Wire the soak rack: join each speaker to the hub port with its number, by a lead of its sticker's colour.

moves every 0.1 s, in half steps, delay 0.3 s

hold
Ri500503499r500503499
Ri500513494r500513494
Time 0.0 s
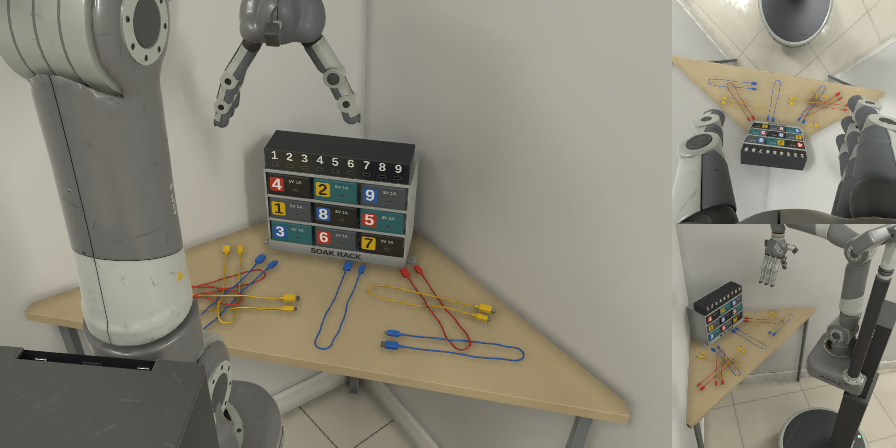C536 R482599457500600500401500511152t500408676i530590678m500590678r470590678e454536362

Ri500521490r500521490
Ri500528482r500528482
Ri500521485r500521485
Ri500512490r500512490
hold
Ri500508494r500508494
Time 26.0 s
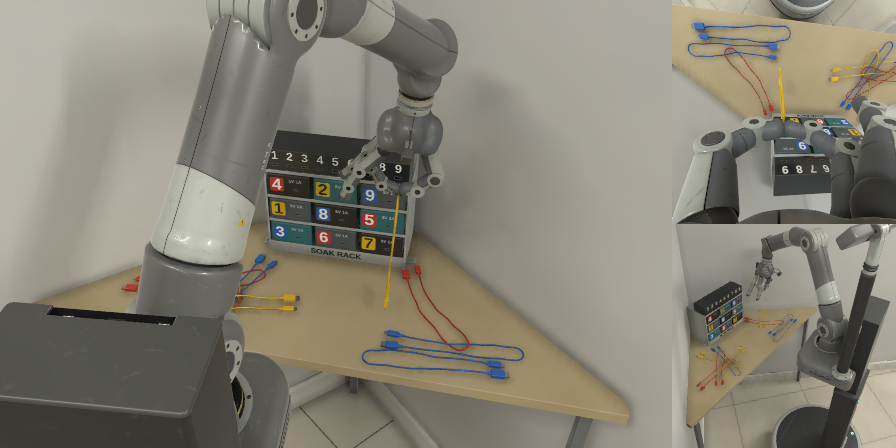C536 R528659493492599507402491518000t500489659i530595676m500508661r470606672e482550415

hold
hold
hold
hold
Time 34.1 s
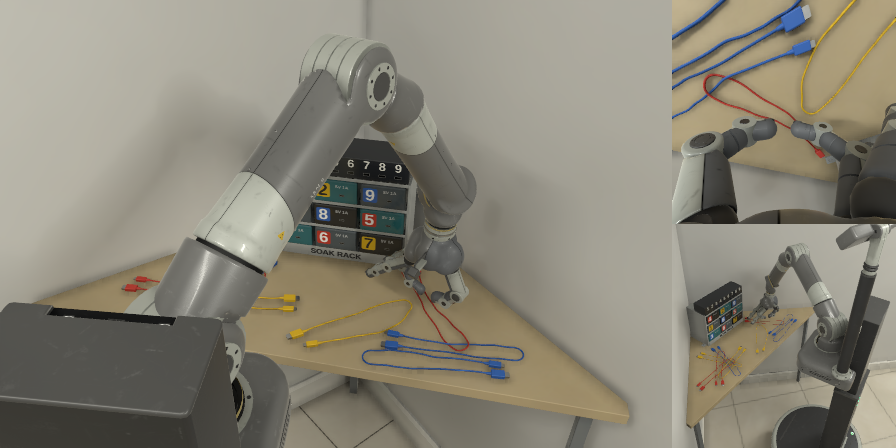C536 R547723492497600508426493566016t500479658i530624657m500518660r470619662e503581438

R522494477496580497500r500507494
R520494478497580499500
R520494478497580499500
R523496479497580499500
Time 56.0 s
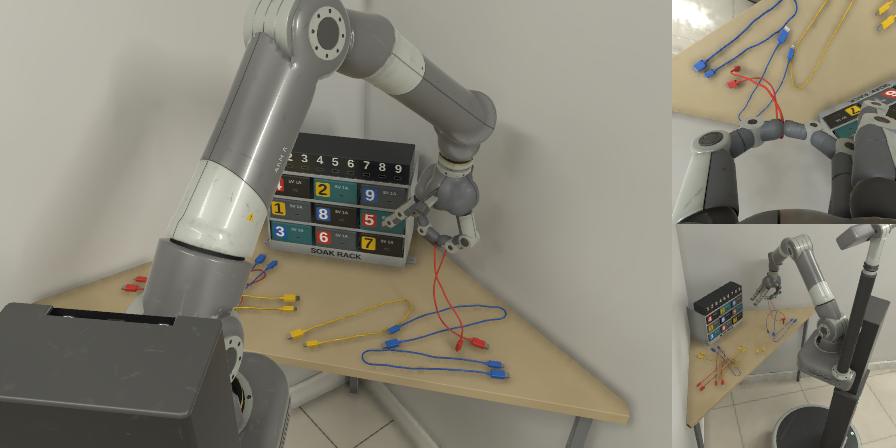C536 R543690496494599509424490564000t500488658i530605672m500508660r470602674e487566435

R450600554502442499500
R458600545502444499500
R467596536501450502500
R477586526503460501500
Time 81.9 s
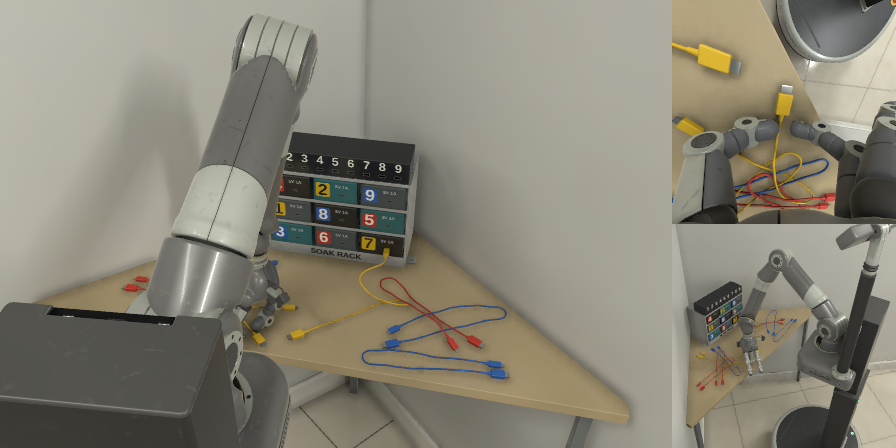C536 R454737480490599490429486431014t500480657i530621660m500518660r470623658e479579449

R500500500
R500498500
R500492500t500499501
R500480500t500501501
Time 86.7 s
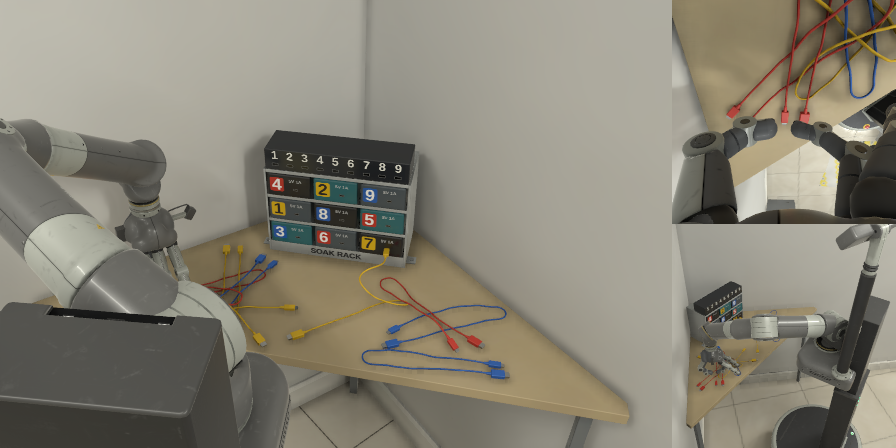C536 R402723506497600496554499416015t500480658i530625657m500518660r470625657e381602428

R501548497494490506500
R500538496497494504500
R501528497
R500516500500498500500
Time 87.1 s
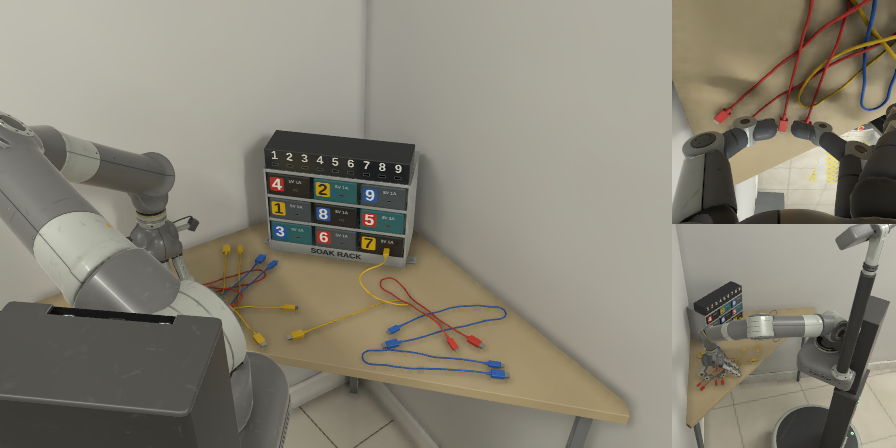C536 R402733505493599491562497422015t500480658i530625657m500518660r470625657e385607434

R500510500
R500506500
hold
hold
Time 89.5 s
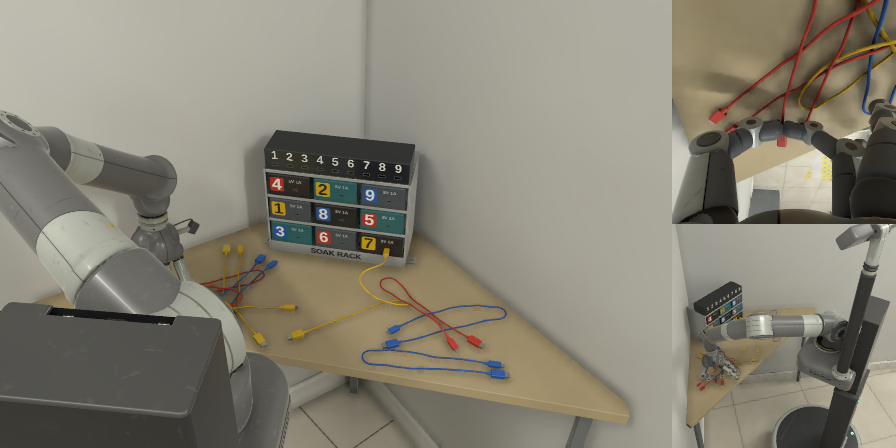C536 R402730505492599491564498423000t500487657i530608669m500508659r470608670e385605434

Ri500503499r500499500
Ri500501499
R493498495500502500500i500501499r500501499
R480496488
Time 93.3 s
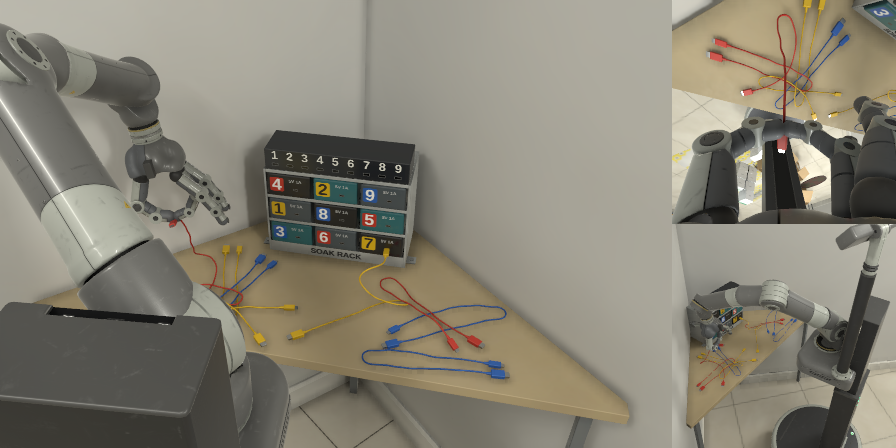C536 R421684508519598491595484525000t500489658i530596675m500507661r470597675e402572426

R564514493498426501500
R566518492498426501500
R566522492498426501500
R567526489498426501500
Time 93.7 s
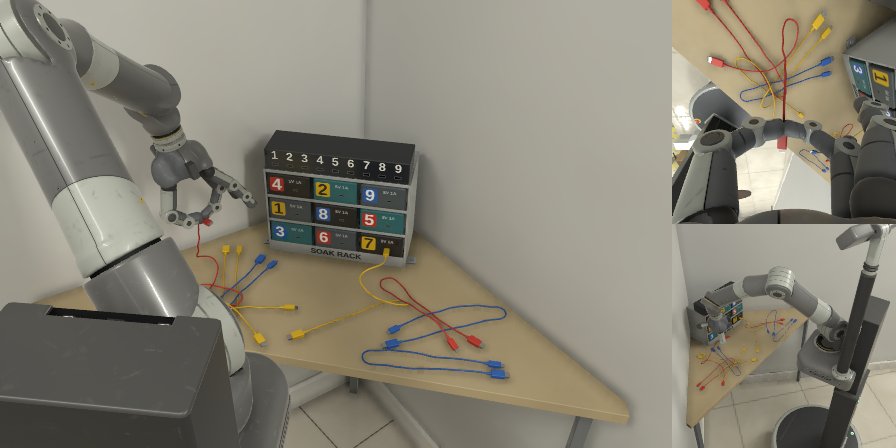C536 R435686508520598503566484574000t500489659i530596676m500507661r470596676e413563424

R568530491496428502500
R569532493496428500500
R570536495495428498500
R568538496493430499500
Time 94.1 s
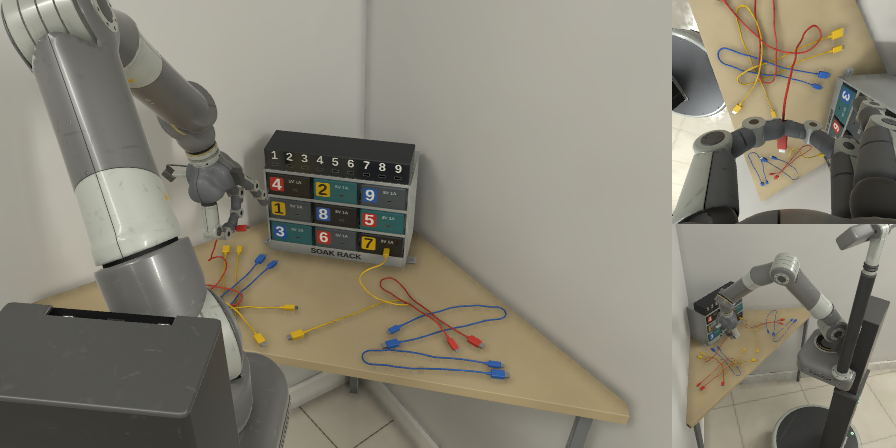C536 R449691506515598512515486598000t500489659i530596676m500507661r470596676e429557427

R570542499492430498500
R570546504492430498500
R570550508493432495500
R571552514491434491500e558538541
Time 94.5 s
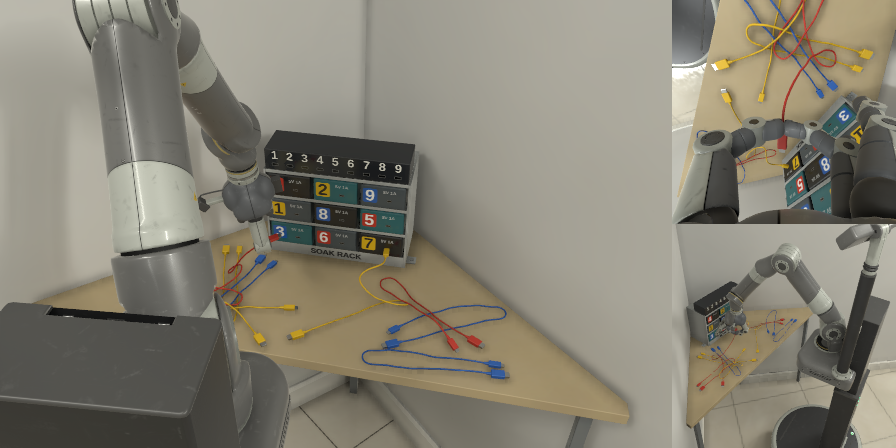C536 R464700506509599514462491592000t500489659i530596676m500507661r470596676e447558433

R570558521492438489500e546548548
R569562531492442486500
R567564541492450484500
R562560548493460483500
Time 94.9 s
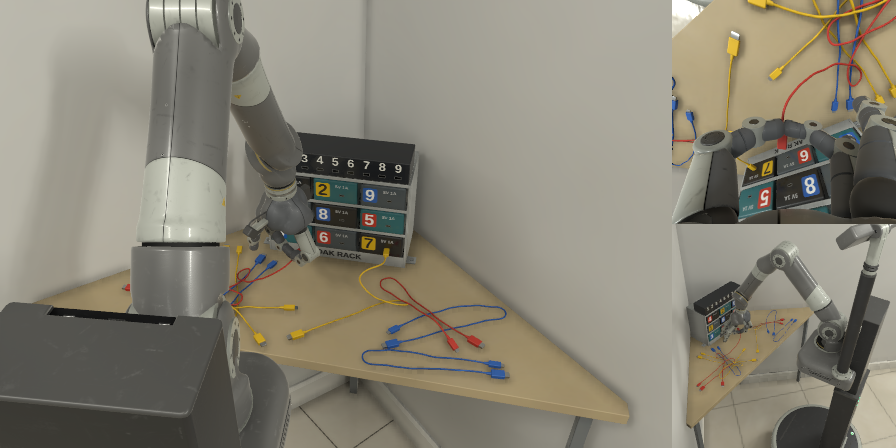C536 R480711508508599511421500561000t500489659i530596676m500507661r470596676e461566443

R550548555496470484500
R536532555498482488500
R522516545501492493500
R511506533503496496500t500522483i500498500m500466471r500499500
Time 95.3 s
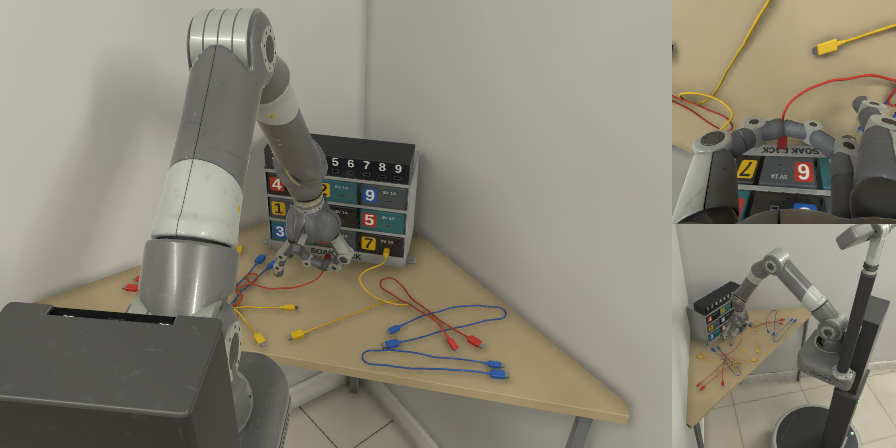C536 R493723516515599509406511532000t500489659i530596676m500507661r470596676e466578451

R505500518t500520485i500498501m500468474
R501500506t500517488i500494502m500472480r500496501
Rt500514490i500494503m500477484r500494502
Rt500512492i500496501m500480487r500496502
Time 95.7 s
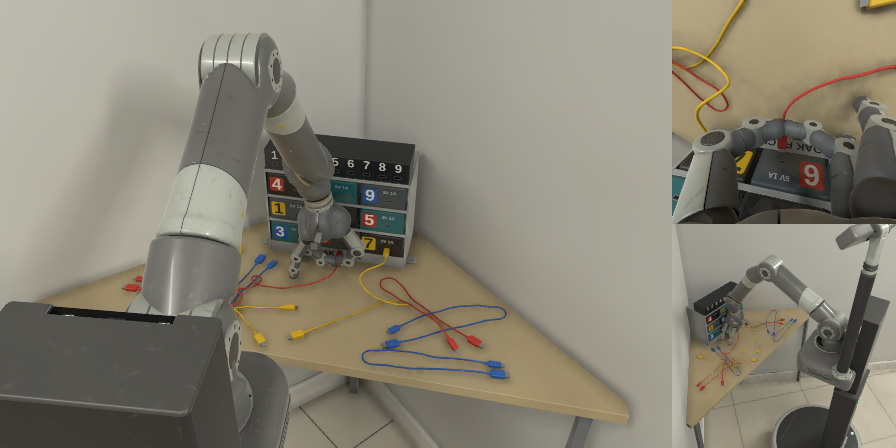C536 R499728526520598509404517523000t500489659i530594676m500507661r470595676e466587457

Rt500516489i500501500m500475482r500499500
R500500500501500506500t500518487i500502499m500472479r500502499
R499498503502498512500i500503499r500503499
R503496505504498516500t500516489i500501500m500475482r500502499
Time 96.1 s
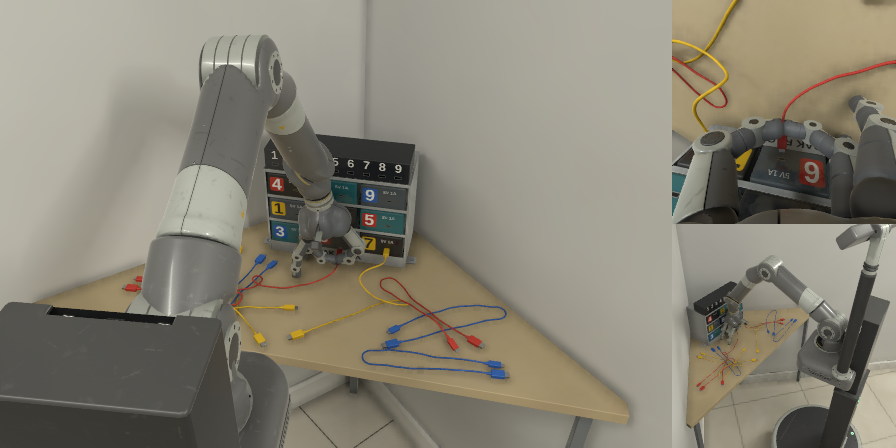C536 R499728527520598510404517523000t500489659i530591678m500507662r470590678e467587457

R503496505504498516500m500476482
R503498505503500510500t500513491i500499500m500479485
R502498508t500512492i500499500m500480487
R501500511i500500499r500501500
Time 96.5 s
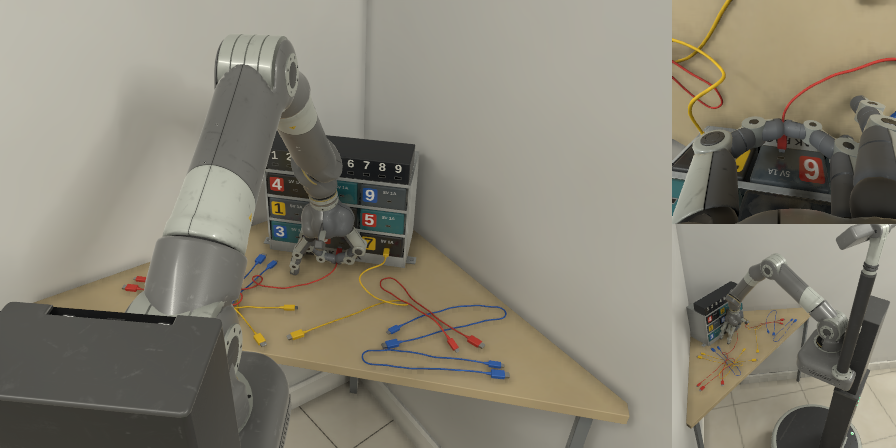C536 R499728528511599512403508522000t500489659i530594677m500507662r470593677e476586455

R501500511i500502499
R502500508500498500500r500501500
R501498506
R502496504503496501500t500515490m500477484
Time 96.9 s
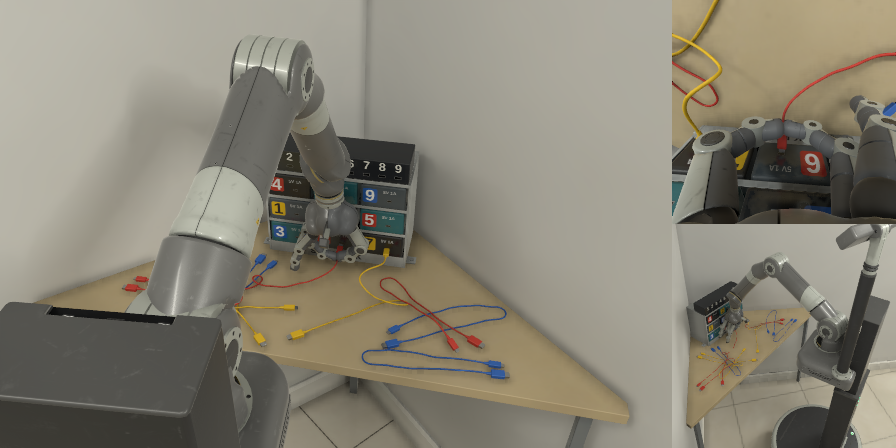C536 R499727530508599512403505522000t500489659i530592677m500507662r470593677e478587455

R502492504504492500500t500517488m500474480r500501499
R500488504504492498500t500519486m500471477
R498486505504492498500t500521484m500468473
R499484507504494500500t500523482m500465470
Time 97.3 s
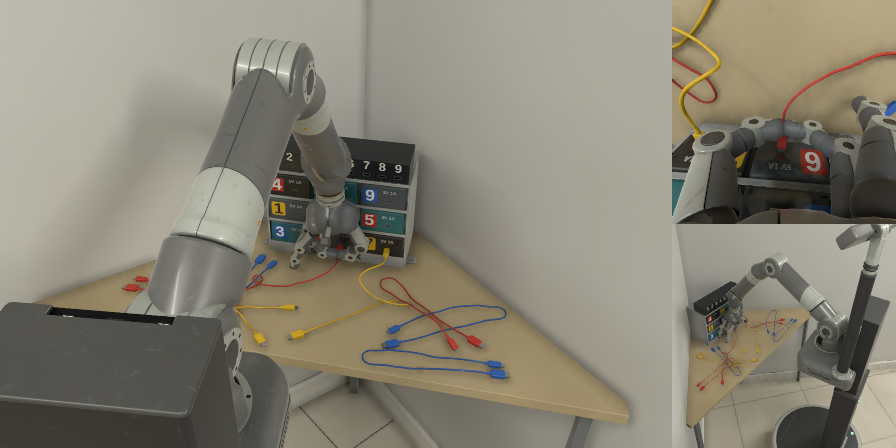C536 R499727530507599513402504520000t500489659i530594676m500507662r470594677e479587455

R500482509504494500500t500524481m500464468
R501484515
R501486520504496498500t500525480m500463467
R502486526
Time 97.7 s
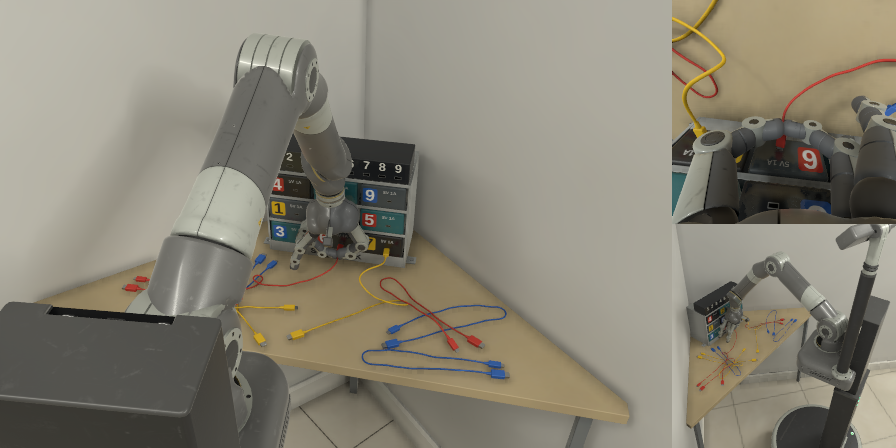C536 R499726530507599515401504515000t500489660i530594676m500507662r470595676e480586454

R503484530t500524481m500464468
R503484530506498499500
hold
Ri500501499m500464469r500501500
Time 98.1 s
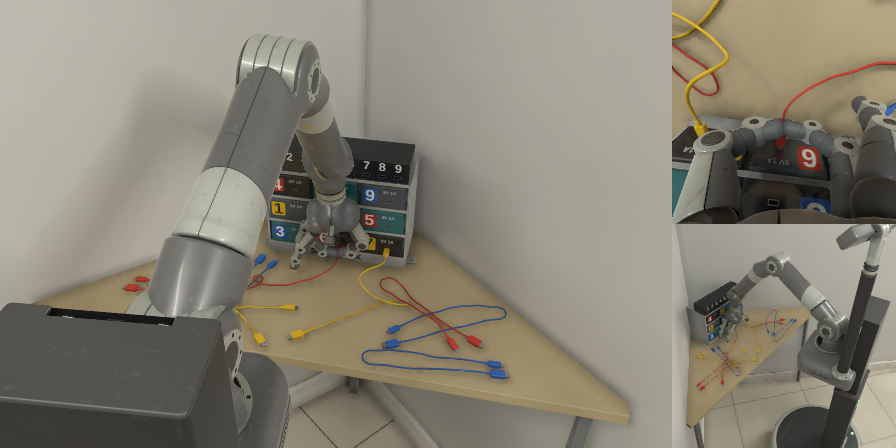C536 R499726530506599514401505513000t500489660i530594676m500507662r470595676e480587454

hold
Rt500525480i500501500m500463467
hold
hold
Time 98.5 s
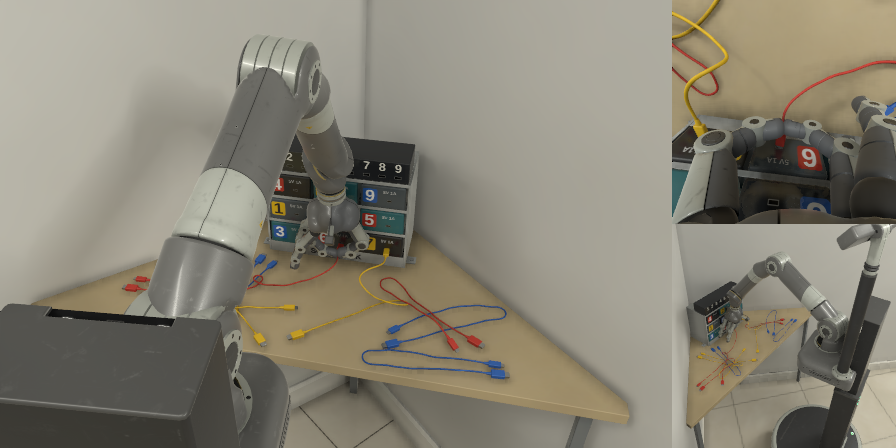C536 R499726530506599514401504513000t500489660i530594676m500507663r470595676e480587454

hold
hold
hold
hold
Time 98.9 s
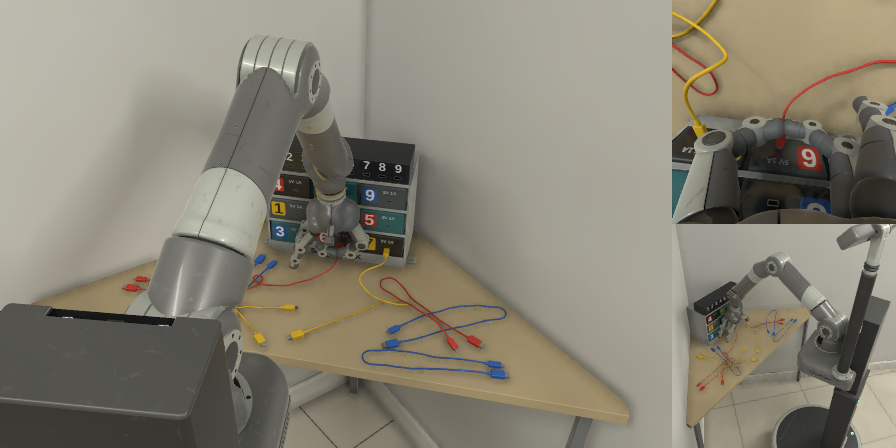C536 R499726530506599514401504513000t500489660i530595676m500507663r470596676e480587454

hold
Rt500524480m500464468r500499500
R506480528t500523482m500465470r500499500
R509480529i500501499m500466471r500501499
R508478532
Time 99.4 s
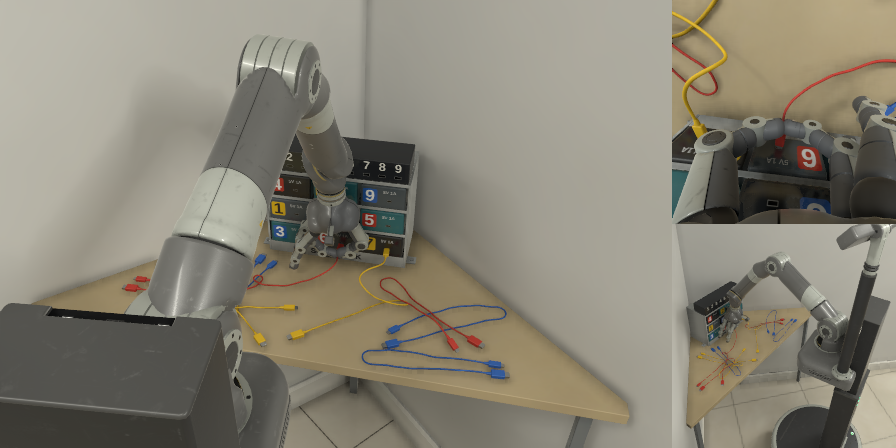C536 R499726530506599514401504513000t500490660i530595676m500507663r470596676e480587454

R507478535t500524481i500502499m500464469r500502499
R506480537
R506482537t500525480i500501500m500463468
hold
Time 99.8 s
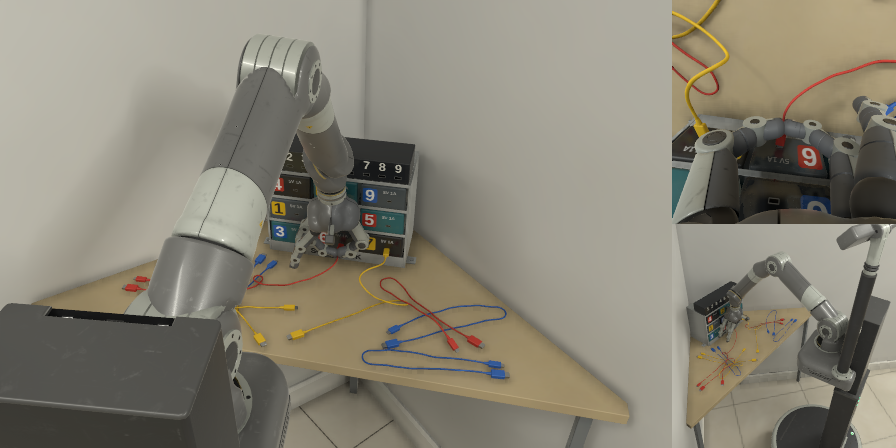C536 R499725530506599514401504513000t500490661i530596675m500507663r470596675e480587454

Rt500525479i500498501m500462466r500500501
hold
Rt500526478m500462465r500498501
hold
R505488527t500524480i500501499m500464468r500500499
R502496512t500512488i500512494m500479482r500513493
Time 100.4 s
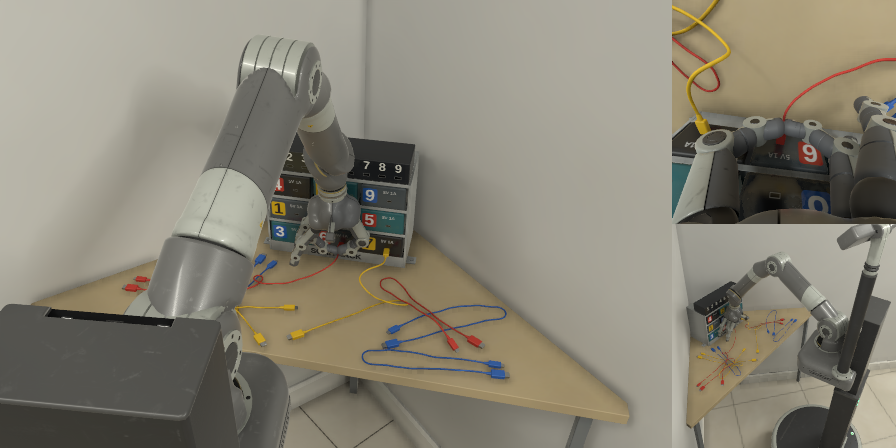C536 R499725531506599514401504513000t500490661i530596676m500507663r470596676e480587454

R501498502t500497496i500521488m500501494r500523487
R501498502t500490499i500519488m500511497r500527482
Rt500489499i500516489m500512498r500518487
Rt500490499i500512490m500511500r500510492
R499500498t500496499m500504501
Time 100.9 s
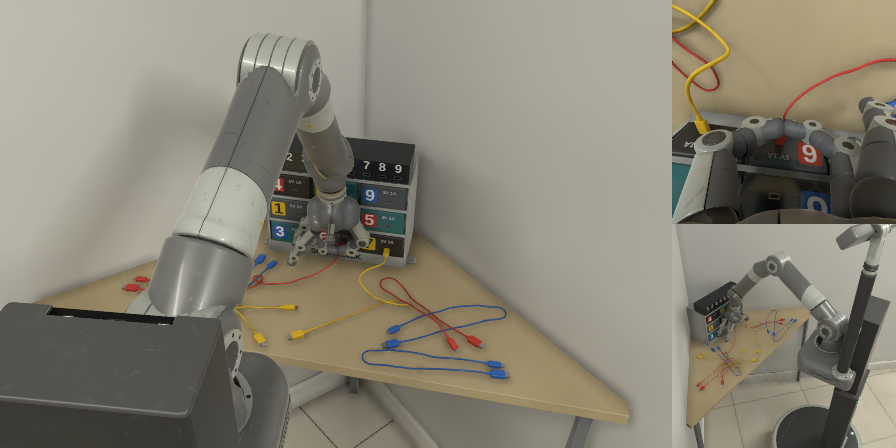C536 R499725531507599516401505512000t500489660i530606671m500507662r470606671e480586453

R499502494
R498494488500502500500t500501500
R498482476500504500500
R504470464498510501500
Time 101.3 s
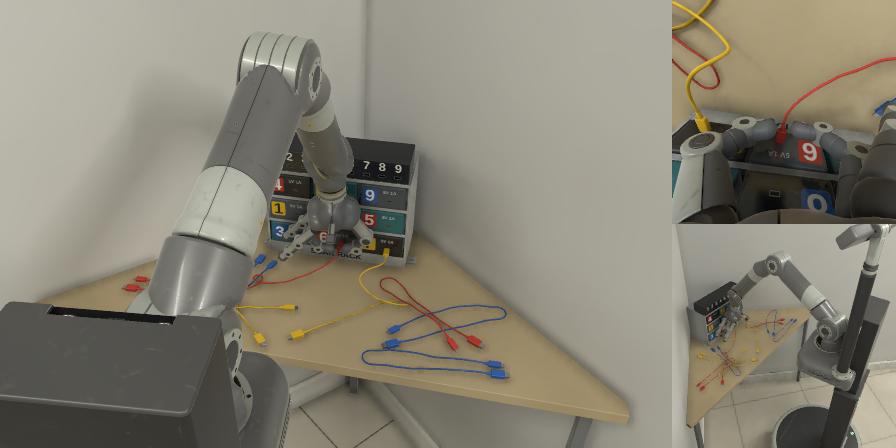C536 R499725531507598517401505512017t500479658i530624658m500519660r470625657e480585453

R515468447498520501500
R528472433498534501500
R538478423496548502500
R546484421496556505500
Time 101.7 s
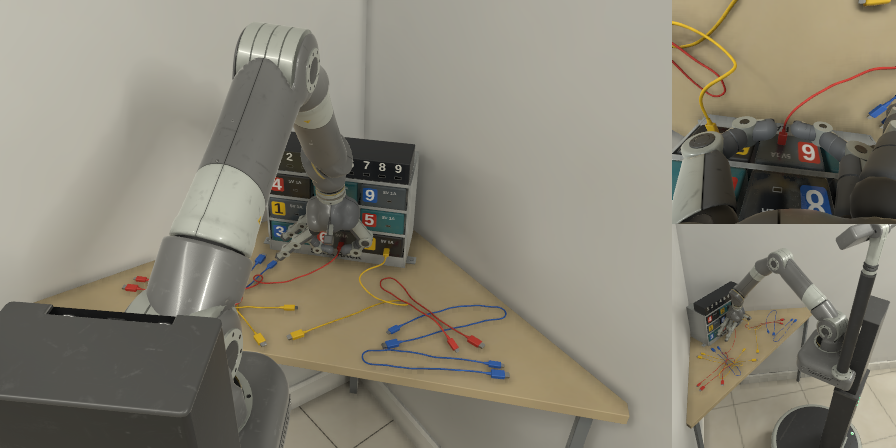C536 R500720525508598516402505518016t500479658i530625657m500518660r470625657e479578449

R552490423496560505500
R556492427497564504500
R553494433497566504500e492490493
R555496441497568504500
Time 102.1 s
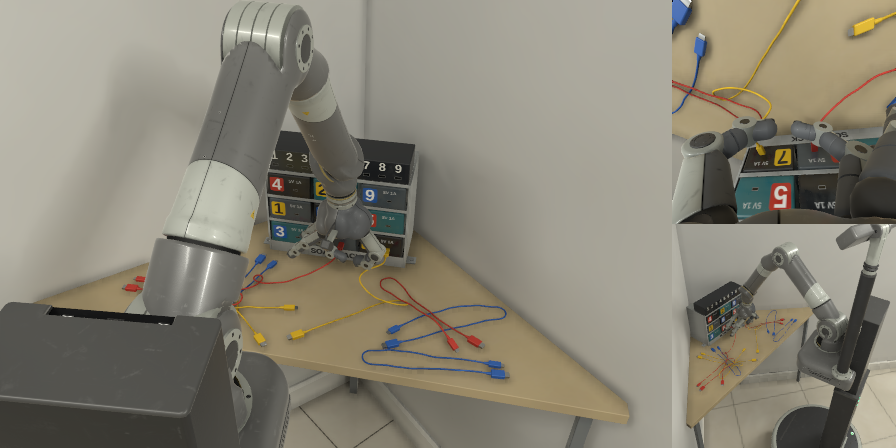C536 R509716508510599511415503553016t500479658i530625657m500518660r470625657e478570443

R556498448497570504500
R556500452497572504500
R557502458499572503500
R555504464501572502500
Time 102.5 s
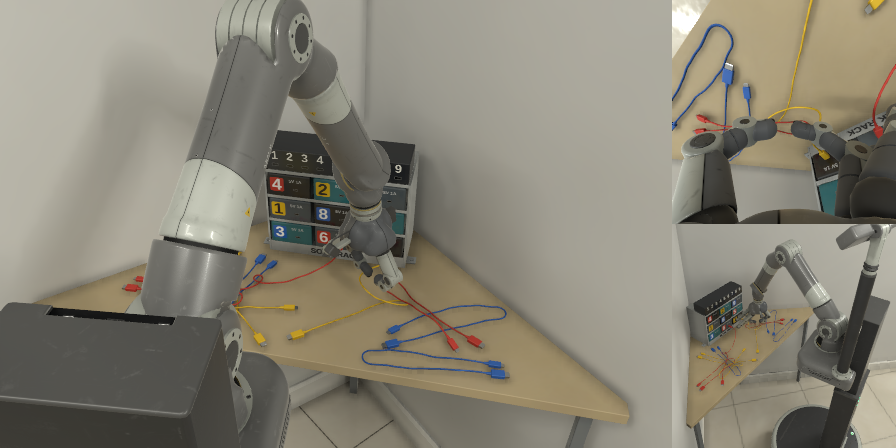C536 R521715494511599505453501588016t500479658i530625657m500518660r470625657e478569441

R556504468501572502500
R557506472502572504500
R557508474502572504500
R555510475501572502500
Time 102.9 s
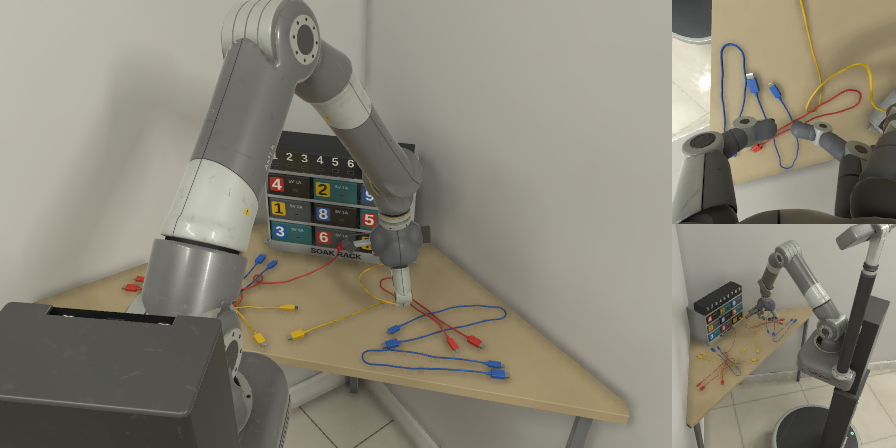C536 R534715485510600499507500600016t500479658i530625657m500518660r470625657e480572443

R553512476503570501500
R548514479503562501500
R541516483503552501500
R530518488503538501500
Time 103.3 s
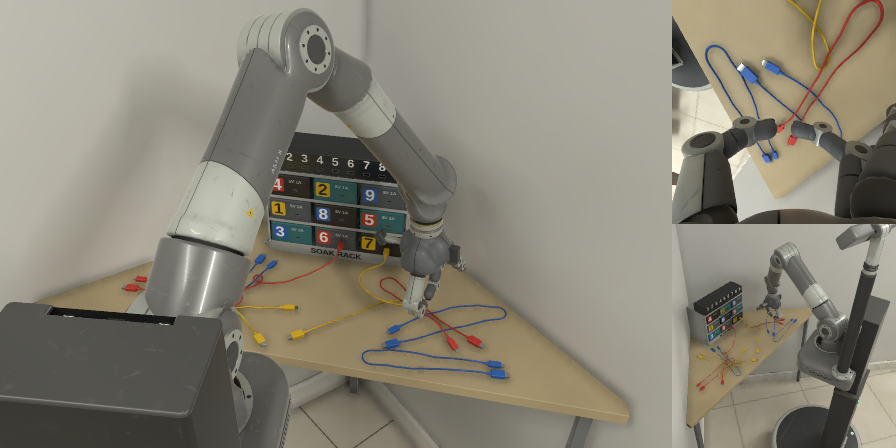C536 R546717479506600496559500581016t500479658i530625657m500518660r470625657e485577446

R517520493502524499500
R510516497502512499500
R504510498
hold
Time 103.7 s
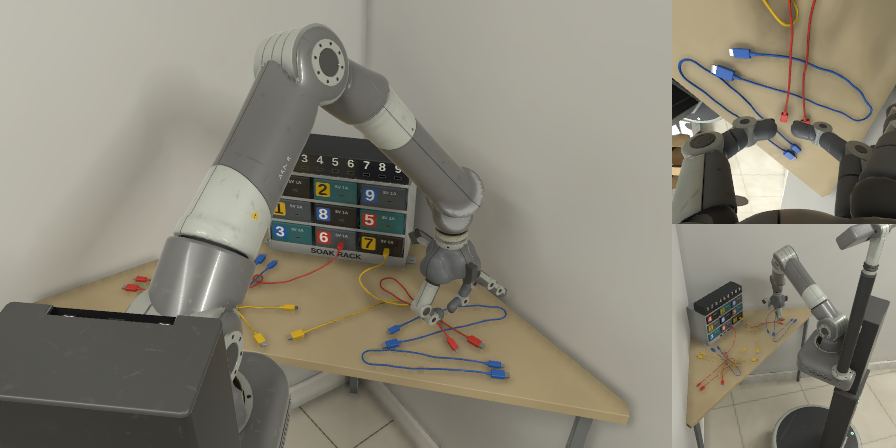C536 R554721476503600496584500554016t500479658i530625657m500518660r470625657e489583448

hold
hold
R501516497507500505500
R503534494516498509500e550506478
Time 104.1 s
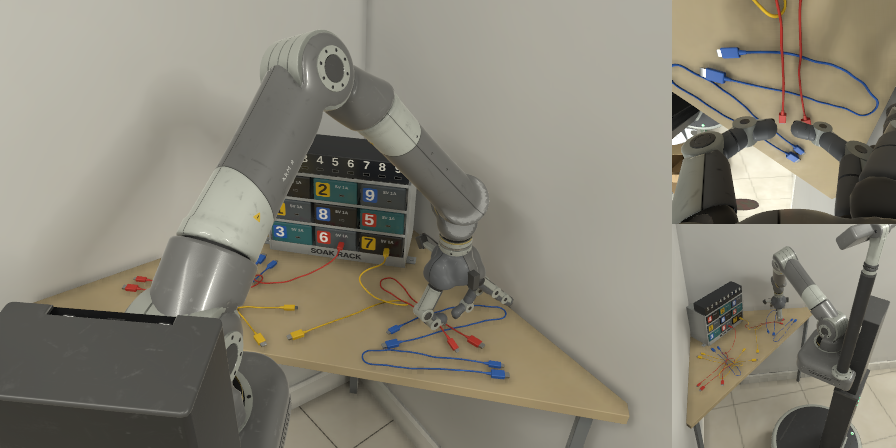C536 R555723475503600496586499552016t500479658i530625657m500518660r470625657e490584449

R504540491516498509500
R502538495514498509500
R498530496509498504500
R501522497505500502500
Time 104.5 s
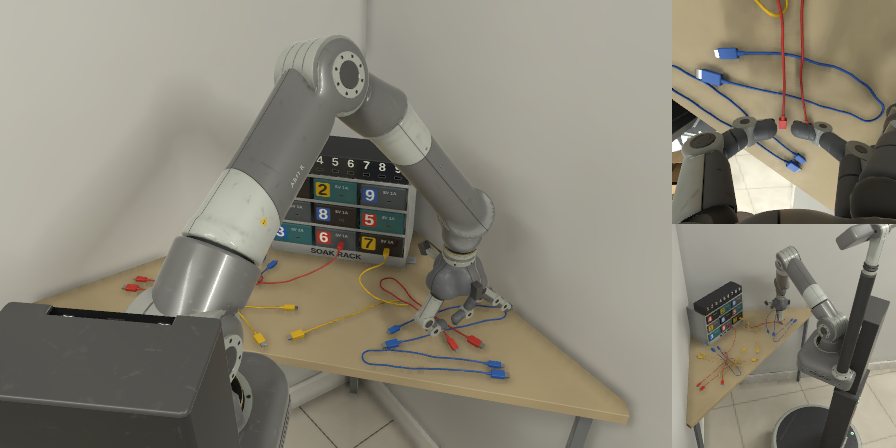C536 R555729475498600504585499552016t500479658i530625657m500518660r470625657e497585445

R500514500
R500510500
R500504500
hold
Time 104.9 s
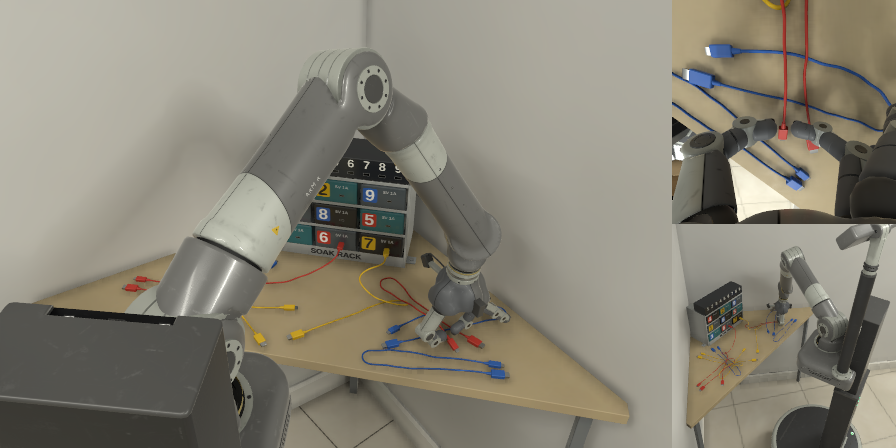C536 R555734474496600509585499553016t500479658i530625657m500518660r470625657e503587443

hold
Rt500505500m500495500
hold
Rm500495500
Rt500504500m500495500
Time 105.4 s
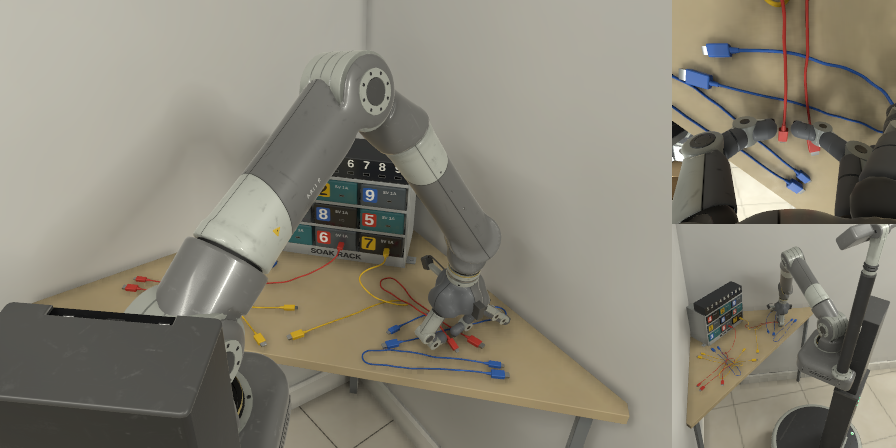C536 R555735474496600509585499553014t500480658i530625657m500518660r470625657e503587443

Rt500503500m500495500
Rt500499500m500499500
Rt500500498i500498502m500496497r500498501
Rt500502497i500493506m500494495r500494505
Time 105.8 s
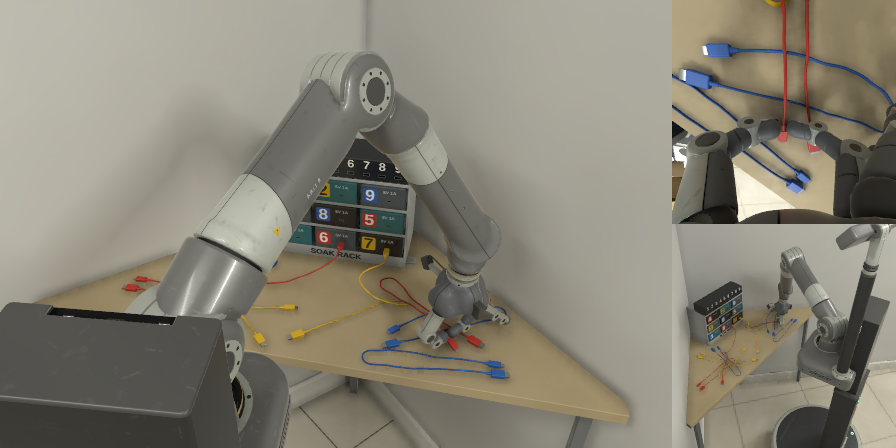C536 R555735474496600509585499553005t500484658i530625657m500513661r470625657e503587443

R500496500m500495496r500492507
R500492500t500505498i500492506m500494497r500492506
R500484500i500492506m500495498r500492506
R500474500i500492506r500492506
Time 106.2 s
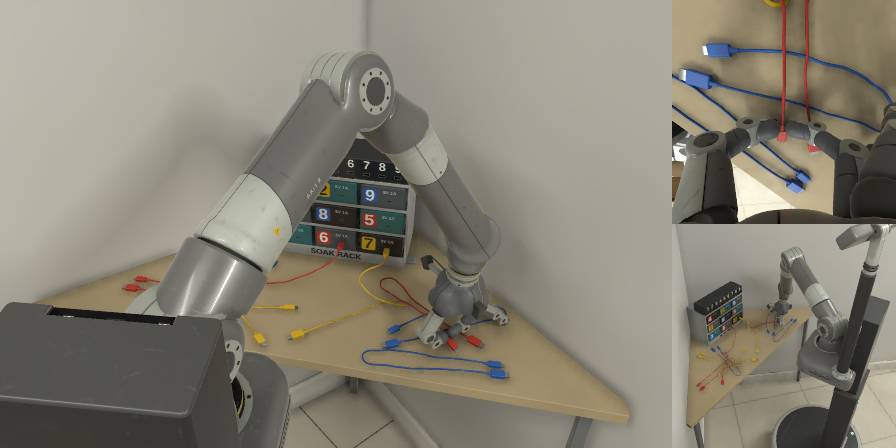C536 R555734474496600509585499553006t500483658i530620661m500512660r470620661e503587443

R499468498i500492505r500492505
R499466498i500492505m500494497r500492505
R500474500i500492505r500492505
R500488500i500492505r500492505
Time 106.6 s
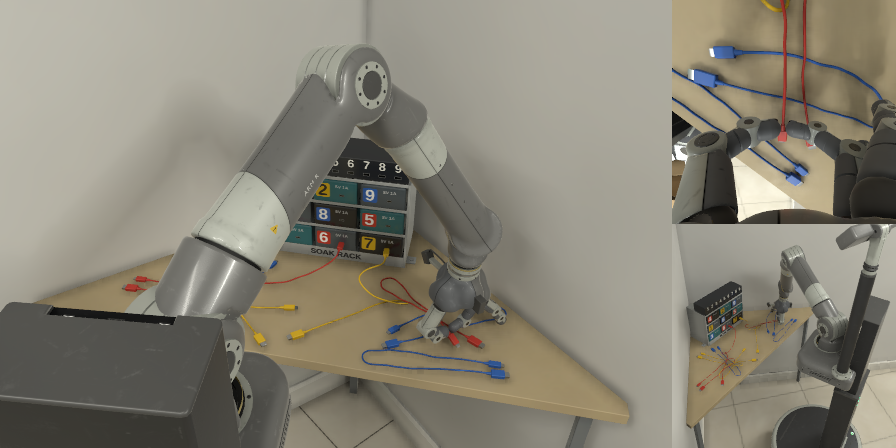C536 R555729474496600509585499553005t500484658i530611667m500513660r470611668e501584442

Ri500492505r500492504
Ri500492504r500495502
hold
R499500494r500497501
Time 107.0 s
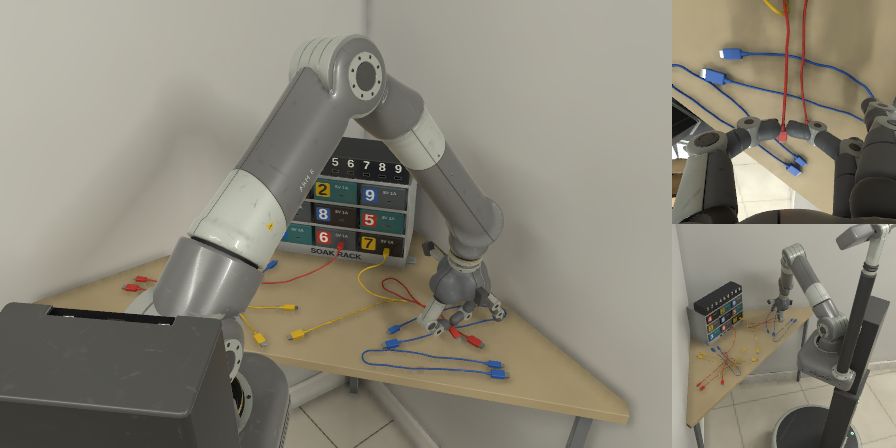C536 R555726474496600509585499553005t500484658i530602673m500513660r470601674e500582441

R496500484i500497501r500496502
R497502486498500492500
R498508501498502479500
R500522516498502476500
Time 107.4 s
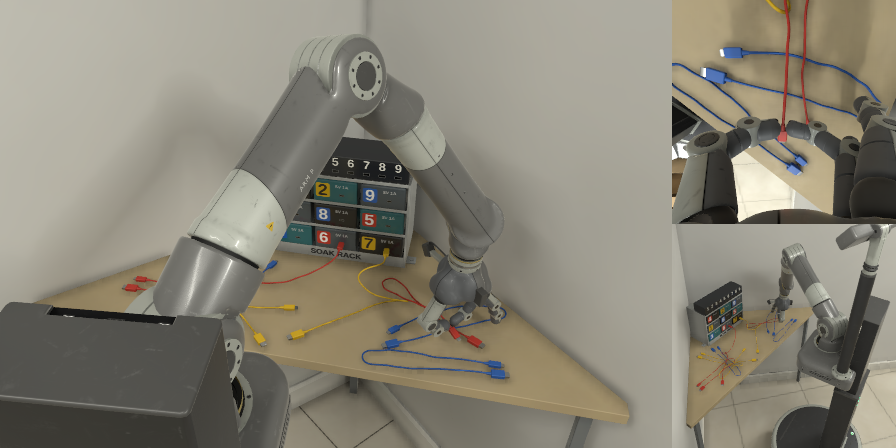C536 R555726473496600509585499553005t500484658i530596676m500513660r470597675e500581441

R500542516498500483500
R502548508497500490500
R500538504500500496500
R499520503
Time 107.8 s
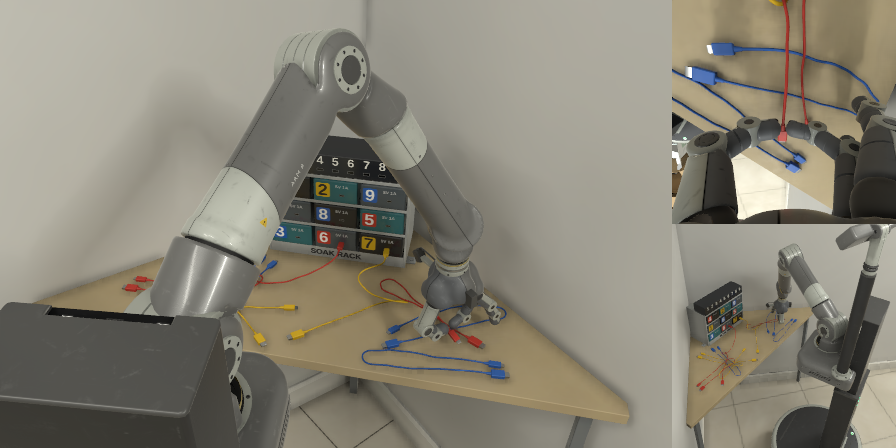C536 R555729474509599508584488552005t500484658i530594676m500513660r470595677e495581444

R501508497
hold
hold
R498500501
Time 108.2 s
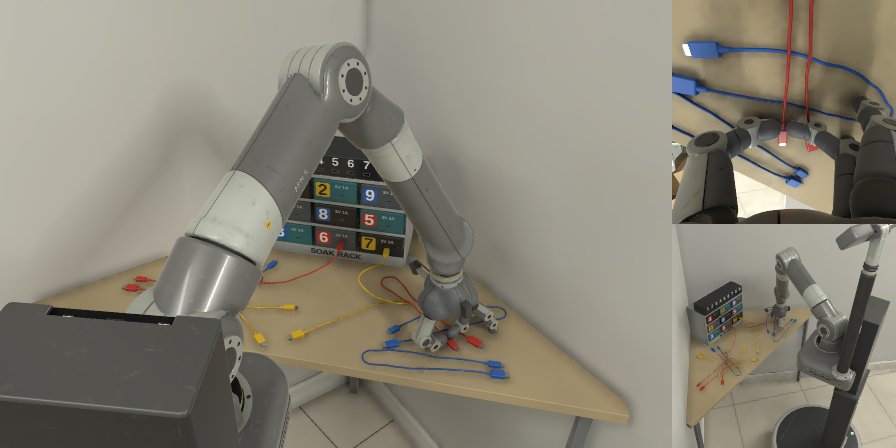C536 R555736475512599507584486552005t500484658i530594676m500513660r470595677e496587447

hold
Rt500503498m500495497
Rt500501499m500498499
Rt500499500m500501500
Rt500498500m500502500
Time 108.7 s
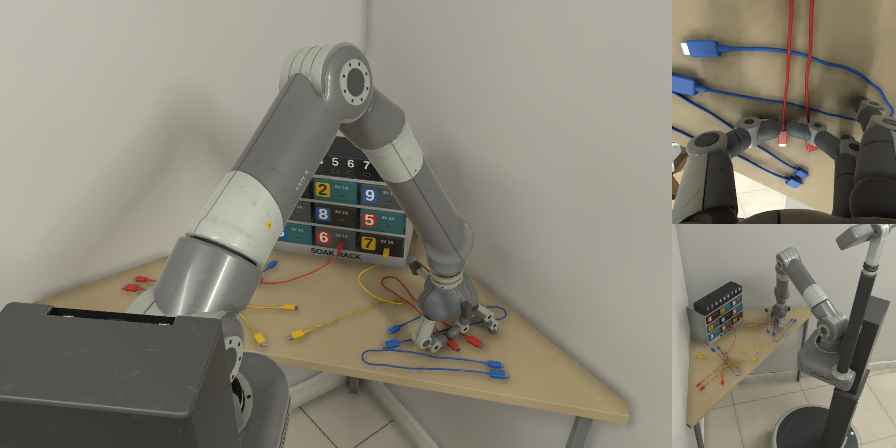C536 R555736475512599507584486552005t500484658i530594676m500513660r470595677e496586447

Rt500496500m500504500
Rt500496500m500505500
hold
hold
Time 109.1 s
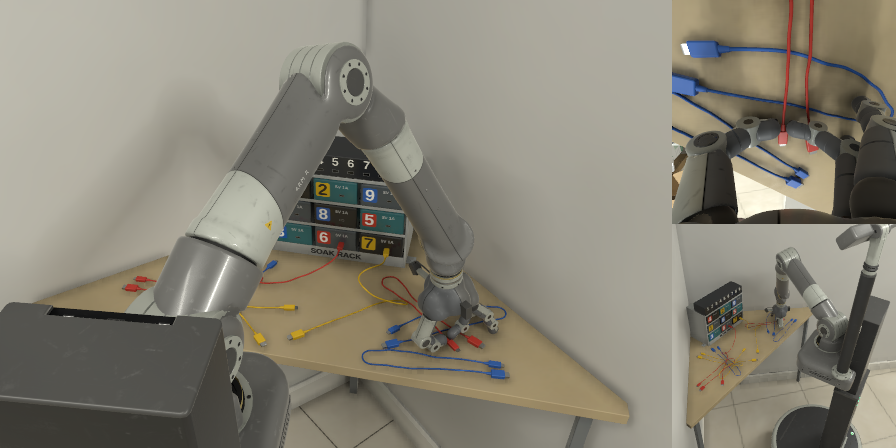C536 R555737475512599507584486552007t500483658i530594676m500514660r470595677e496586447

hold
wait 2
R500496500
R500492500498500501500
R500482500497500504500i500509496r500509496
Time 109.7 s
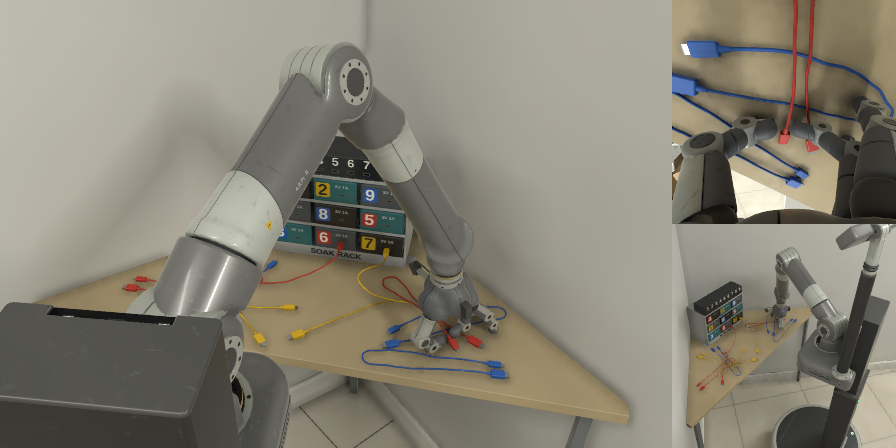C536 R555736475512599507584486552015t500480658i530594676m500518661r470595677e496586447

R501470502495500507500i500517491r500517491
R503456501494500510500i500517491r500521487
R500452500493500513500i500516490r500519487
R500456500494500510500i500515489r500513490
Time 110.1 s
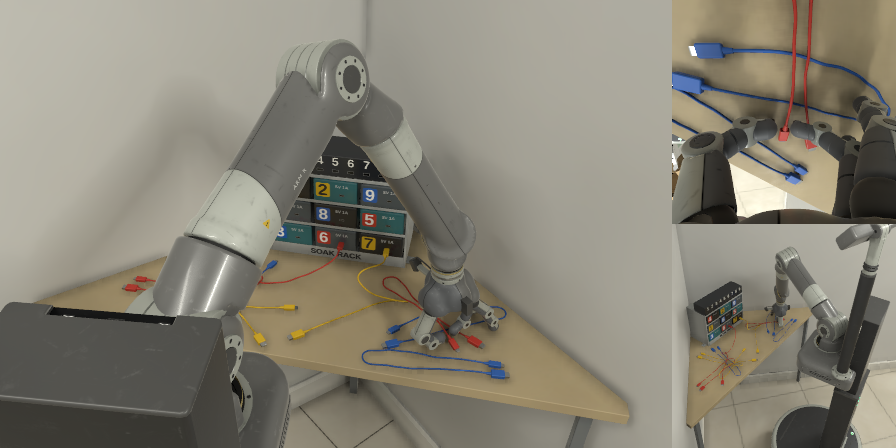C536 R555732475509599505584489553015t500479658i530602673m500518661r470602673e494585447

R500466500495500507500i500512491r500509492
R500482500496500505500i500508493r500505495
Rr500504497
Ri500503498
